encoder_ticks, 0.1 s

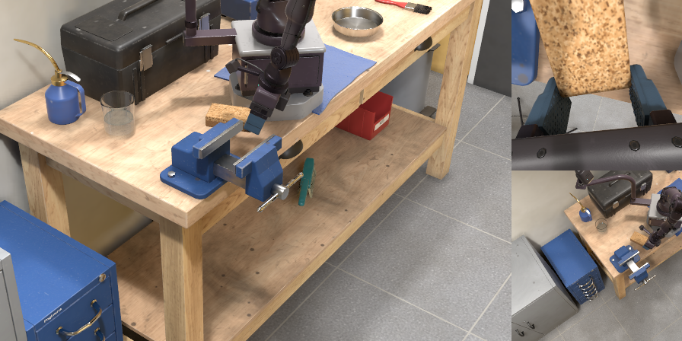R joints -15 39 -22 144 141 -7 -33, 202 -82 68, -12 -30 -95, -93 37 0, 61. Camera 1842 -363 1138, -80 14 -59, 15 99 2
1877,2493,1799,3685,3657,1970,1678,61

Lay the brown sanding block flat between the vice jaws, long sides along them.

1927,2347,1863,3697,3620,1837,1637,51
